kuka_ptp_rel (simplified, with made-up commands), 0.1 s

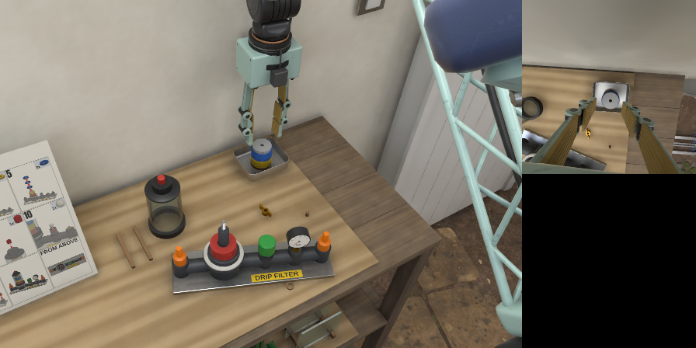R joints 6 45 102 1 34 -3, 802 -76 971, -2 2 -100, -8 -100 -2, 65. Torso joints 220. Base. Camera 42 434 1805, 56 -38 -73, -51 -86 5

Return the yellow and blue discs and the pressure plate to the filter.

PTP_REL {A1 0.03, A2 0.35, A3 0.10, A4 0.03, A5 -0.60, A6 -1.01}
